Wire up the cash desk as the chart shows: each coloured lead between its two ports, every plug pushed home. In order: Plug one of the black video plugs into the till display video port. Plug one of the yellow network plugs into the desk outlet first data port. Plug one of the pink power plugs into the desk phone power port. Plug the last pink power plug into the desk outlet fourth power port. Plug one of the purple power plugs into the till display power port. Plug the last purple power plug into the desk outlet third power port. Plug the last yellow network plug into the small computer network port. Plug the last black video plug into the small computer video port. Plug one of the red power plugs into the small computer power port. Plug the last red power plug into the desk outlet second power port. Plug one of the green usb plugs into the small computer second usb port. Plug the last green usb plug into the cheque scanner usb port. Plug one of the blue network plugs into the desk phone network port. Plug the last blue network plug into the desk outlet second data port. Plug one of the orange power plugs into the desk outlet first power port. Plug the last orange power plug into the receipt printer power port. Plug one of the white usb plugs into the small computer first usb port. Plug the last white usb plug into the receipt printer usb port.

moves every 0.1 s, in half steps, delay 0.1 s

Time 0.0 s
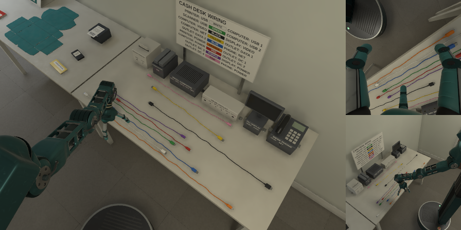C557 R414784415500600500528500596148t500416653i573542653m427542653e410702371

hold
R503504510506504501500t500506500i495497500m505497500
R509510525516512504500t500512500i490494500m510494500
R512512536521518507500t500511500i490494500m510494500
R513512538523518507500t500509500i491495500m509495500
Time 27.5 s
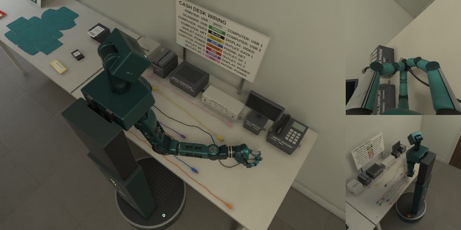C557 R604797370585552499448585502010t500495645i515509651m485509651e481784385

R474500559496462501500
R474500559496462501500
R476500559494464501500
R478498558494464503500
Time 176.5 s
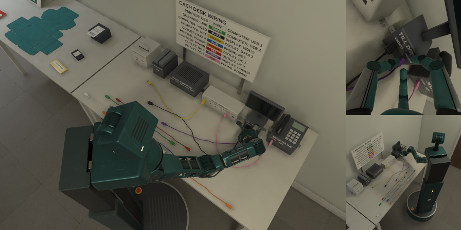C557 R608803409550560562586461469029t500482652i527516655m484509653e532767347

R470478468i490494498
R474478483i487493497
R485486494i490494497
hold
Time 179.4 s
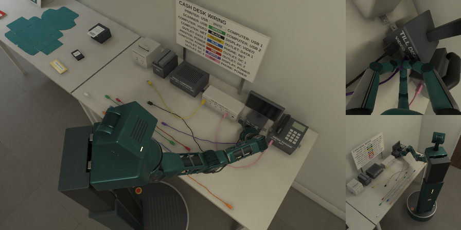C557 R610807412547566558588463471005t500487652i506504649m489506652e537761350

hold
hold
R500502500m526484479
R502500502
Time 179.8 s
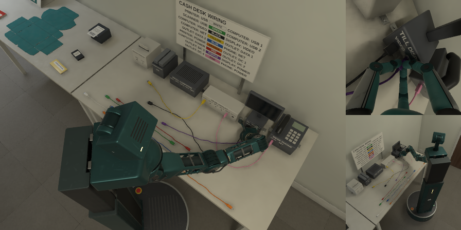C557 R610806412547566558588463471005t500487652i506503650m489506652e537760350

R503500504i481489486m526483480
R505502505m526483479
R505502507t500521487m526483479
R505502507i483490487m526483479
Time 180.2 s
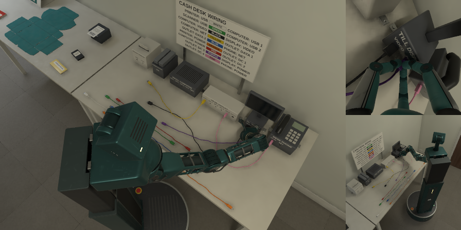C557 R611806412546567558589463472004t500487652i505503649m489506652e538759351

Rm526483479
Rm526482479
Ri484490488m526482479
Rm526482479
Rt500516491i488493491m520486485
R502502502t500506497i496497497m507495496
R500500500t500499500i501500500m499500500
R500500500t500499500i501501500
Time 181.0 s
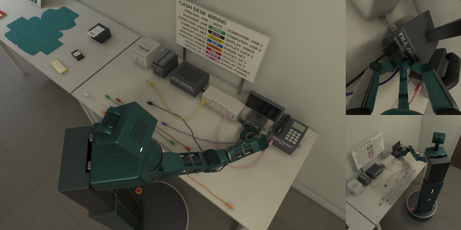C557 R611806412547567558588463472005t500486652i504503649m488507652e538759351

Rt500499500i502501501m499501500
R498498500t500498500i503502501m499501500
R498498498
R499498496i502501500m499501499
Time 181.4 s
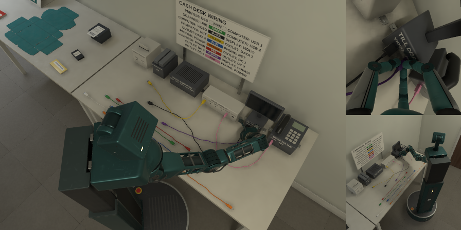C557 R610806412547567558588463472010t500483652i507504649m486508653e537760351

R497496494t500501499
R491490489t500501500i505503501
R486486482
R479482471i503502501
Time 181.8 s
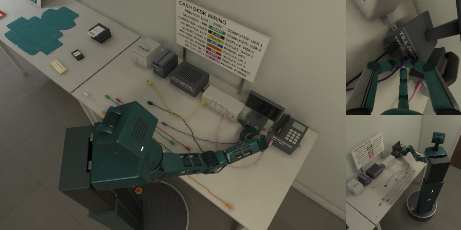C557 R609804410547567558588463472013t500484652i510506650m485508652e536761350

R472480464t500499500i502501501
R469476472i503502501m499501500
R471476488i503502502m499501501
R484486498t500499501
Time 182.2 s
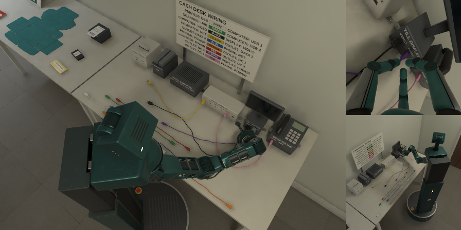C557 R603800404547567558588463471017t500483652i513508651m485509652e531768346

R494496501i502501501
R500500500
hold
hold
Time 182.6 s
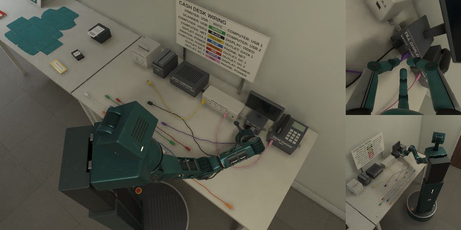C557 R602799404547567558588463472020t500482653i515509652m484509653e530769346

hold
R479500487t500497500i502501500m498501500
R459500475
R447500469
R453498472
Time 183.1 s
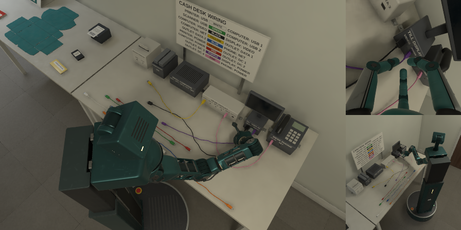C557 R598799402547567558588463472023t500480653i517510652m483510653e527773344

R470500482
hold
hold
hold
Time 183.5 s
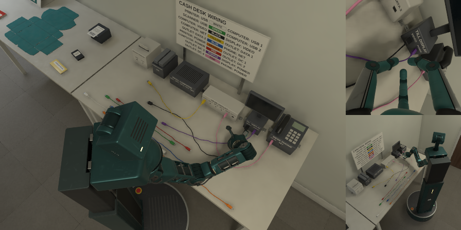C557 R591798398547567558588463471024t500479653i517510652m482510653e521777341

B501500499
B510500499
B525500500
B538500500
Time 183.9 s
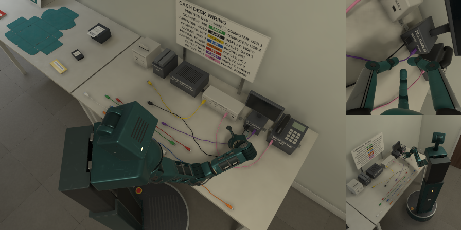C557 R592798398547567558588463471024t500479653i517510652m482510653e523777342

B542500500
B536500500
B522500500
hold
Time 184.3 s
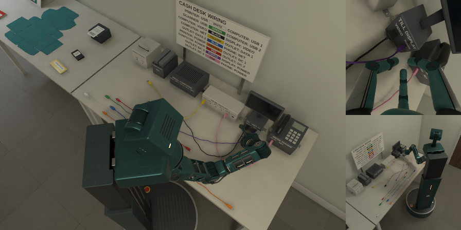C557 R608799399546567558589463471024t500479653i517510652m482510653e539777343

hold
hold
hold
hold
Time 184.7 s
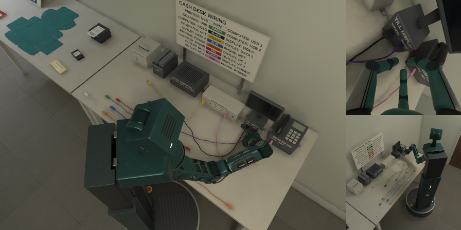C557 R610798400547567558588463471024t500479653i517510652m482510653e540777344

hold
hold
R494498497
R478496481502502498500
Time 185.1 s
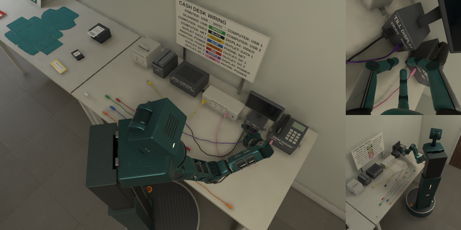C557 R611799400547567558588463471024t500479653i517510652m482510653e540777344

R456494466504504499500
R425494474510508503500
R404496496515512510500
R395498515516512516500
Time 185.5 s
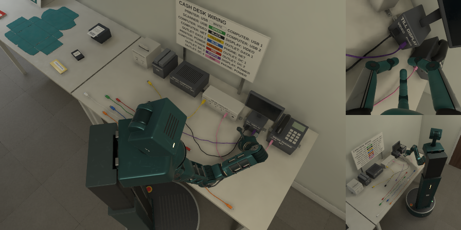C557 R604797395548566558588463469024t500479653i517510652m482510653e532783340

R396500525516508520500
R400500527515506524500
R400502527515504528500
R402500528512502532500
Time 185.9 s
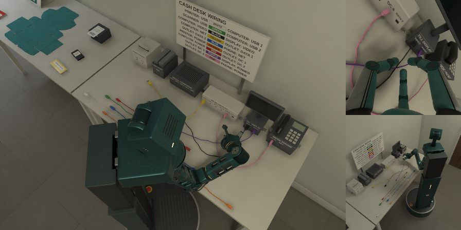C557 R582797398545565561588478458024t500479653i517510652m482510653e516789337

R400500527510498534500
R402500526508496533500
R404500526508496535500
R410500527505494537500
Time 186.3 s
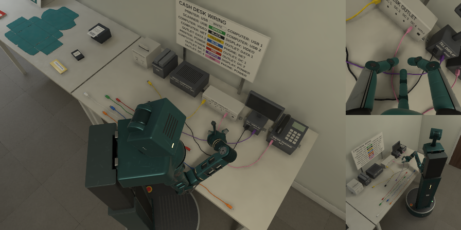C557 R558797405528569566590505457024t500479653i517510652m482510653e506792335

R414500525501492536500
R418500524499490536500
R421500522497488536500
R425500521495488536500
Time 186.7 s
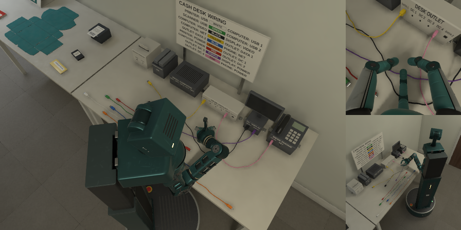C557 R538797410506573568587529461024t500479653i517510652m482510653e501793334

R427500521496488534500
R431500521494486533500
R433500520492486533500
R437500518490484533500
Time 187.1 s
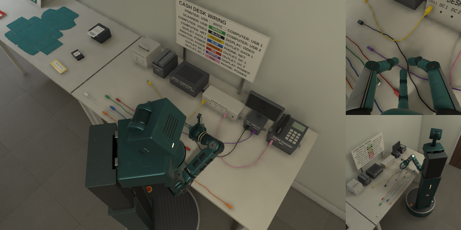C557 R522797414482574564581549467024t500479653i517510652m482510653e500793335

R439500518488484531500
R443500519486484530500
R445502519486484530500
R447502517484484528500
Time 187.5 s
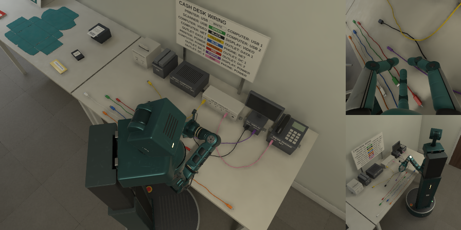C557 R508797418458573554571563470024t500479653i517510652m482510653e502792339

R452502516483486526500
R466504512485490522500
R481508508488494517500
R492506503493498511500
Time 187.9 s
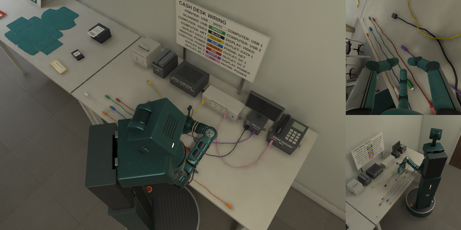C557 R498798421441569542563572469024t500479653i517510652m482510653e504791343

R496504499
hold
R500500500500500500500
hold
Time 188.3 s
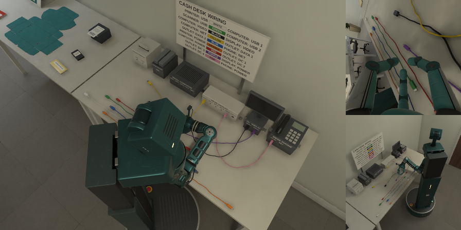C557 R496799421436567537558574466024t500479653i517510652m482510653e504791344

hold
hold
R480512518
R459526537500498500500
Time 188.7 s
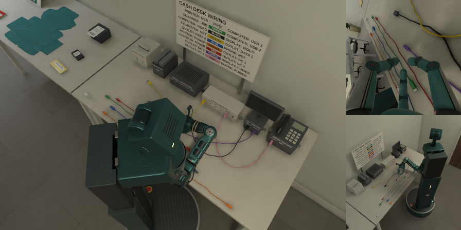C557 R497799421436567537558574466024t500479653i517510652m482510653e504791344

R443540551
R443546555500498500500
R456552541
R477552521
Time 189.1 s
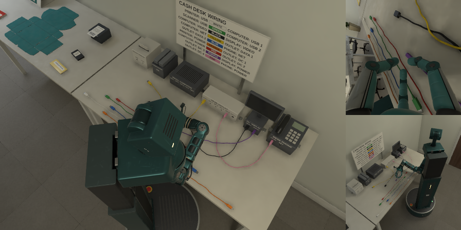C557 R486806431435567536559574467024t500479653i517510652m482510653e502791347

R491540507
R498522502
R500510500
R500506500t500504500i498499500m503498500
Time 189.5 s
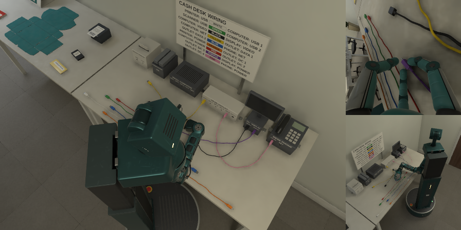C557 R483815433435567536558574467024t500479653i517510652m482510653e502791348

R500506500t500506499i496498500m504498500
R500508500t500506499i496498500m504498500
Rt500505500i496498500m504498500
R500508500t500504500i501501500m499500500
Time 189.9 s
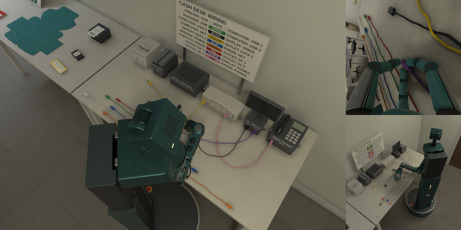C557 R483815434435567536558574467014t500484652i514508652m487508652e502791348

Rt500499500i499500500m501500500
Rt500503498i494497497m506497497
R500508500t500509495i487492493m513492493
Rt500516491i479488486m521488486
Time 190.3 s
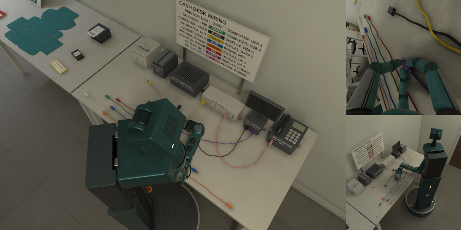C557 R483815434435567536558574468012t500487652i513508652m487507652e502791348

Rt500514491i477487484m523487484
Rt500508495
Rt500505497i477487484m523487484
Rt500504498
hold
Rm523488484
Ri477488484
Ri477488484m523488484
Ri477488484m523488484
R498498500i477488484m523488484
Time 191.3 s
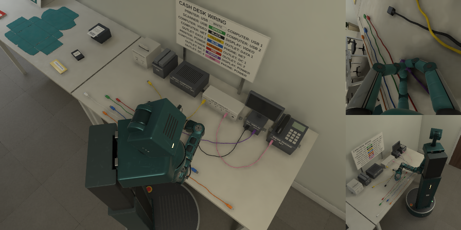C557 R483816434435567536558574468002t500498646i511507651m489506651e502791348

R498490500i477488484m524488483
R498474500t500503498i476488483m524488483
R500460500i476488483m524488483
R500448498504500499500i476488483m524488483
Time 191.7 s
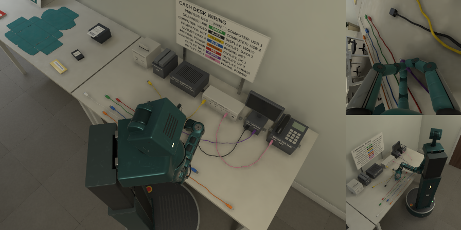C557 R483813434435567536559574467002t500498646i511507651m489506651e502791348

R502444498508504499500i476488483m524488483
R506452497514514504500i476488483m524488483
R512466498519522508500i476488483m524488483
R521478495521528509500t500503499i476488483m524488483
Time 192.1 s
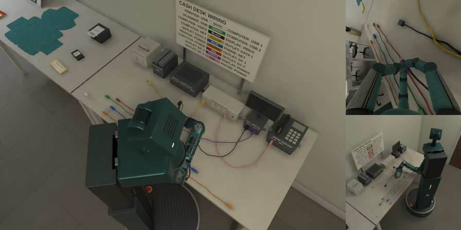C557 R483802434437565543557576469002t500498646i511507651m489506651e501791346

R529484496519530510500i475488483m525488483
R533488498517532512500i475488483m525488483
R534494498515534512500i475488483m525489483
R536498499513534512500i475489483m525489483
